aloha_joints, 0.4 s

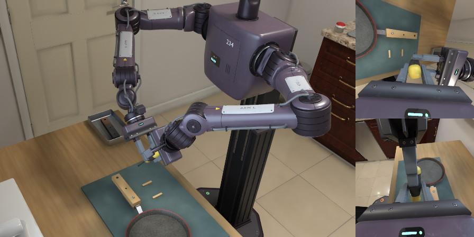R joints 89 25 -108 92 -26 20 -111, 478 120 197, -8 76 -64, 99 10 0, 33. L joints 109 60 -120 111 -42 23 -28, 475 140 220, 6 -59 -81, 8 -80 59, 32. Torso joints 827. Base. Camera 925 927 1042, -45 -67 -60, -86 51 7
[1.899, 1.054, -2.094, 1.938, -0.741, 0.400, -0.492, 0.29, 1.549, 0.434, -1.877, 1.613, -0.455, 0.347, -1.933, 0.30, 0.827, 0.000, 0.000, 0.000]

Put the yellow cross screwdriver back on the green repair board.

[1.902, 1.058, -2.093, 1.939, -0.745, 0.405, -0.493, 0.45, 1.549, 0.434, -1.877, 1.613, -0.455, 0.344, -1.931, 0.00, 0.827, 0.000, 0.000, 0.000]
